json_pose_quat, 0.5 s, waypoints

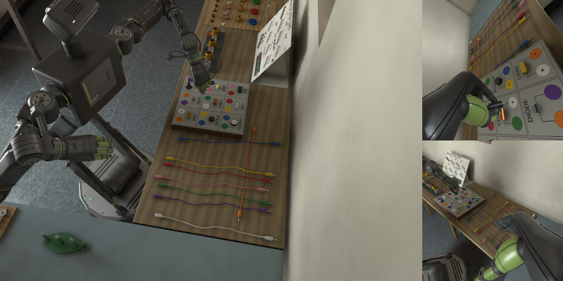R 322 -279 378, -31 39 -87, 77 64 1, 96, tips 15 -12 123, 21 106 124, 4 106 125, -13 107 122, -28 104 102. L 382 316 130, 22 20 -96, -64 77 2, 3, tips 15 -34 125, 16 -58 126, 7 -45 64, -11 -43 56, -22 -42 51. Base. Camera 930 -627 1247, -27 52 -81, 87 49 2
{"right": {"position": [0.322, -0.279, 0.378], "rotation": [0.231, -0.410, -0.875, -0.112], "gripper": 0.096, "thumb": [0.015, -0.012, 0.123], "index": [0.021, 0.106, 0.124], "middle": [0.004, 0.106, 0.125], "ring": [-0.013, 0.107, 0.122], "little": [-0.028, 0.104, 0.102]}, "left": {"position": [0.382, 0.316, 0.130], "rotation": [0.137, -0.336, 0.930, 0.059], "gripper": 0.003, "thumb": [0.015, -0.034, 0.125], "index": [0.016, -0.058, 0.126], "middle": [0.007, -0.045, 0.064], "ring": [-0.011, -0.043, 0.056], "little": [-0.022, -0.042, 0.051]}, "base": [0.000, 0.000, 0.000]}

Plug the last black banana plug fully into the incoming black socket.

{"left": {"position": [0.351, 0.423, 0.116], "rotation": [0.310, -0.203, 0.925, 0.085], "gripper": 0.000, "thumb": [0.016, -0.042, 0.122], "index": [0.017, -0.048, 0.122], "ring": [-0.011, -0.044, 0.056]}}
